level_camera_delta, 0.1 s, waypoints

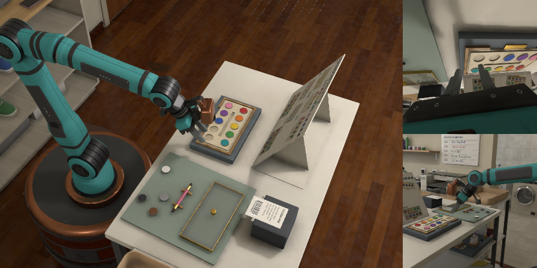R 10 1247 1078, 54 83 -8, 16 -1 99, 38. Camera 1328, 0 76 65, 100 0 0

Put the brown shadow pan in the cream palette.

R451501418499520500500
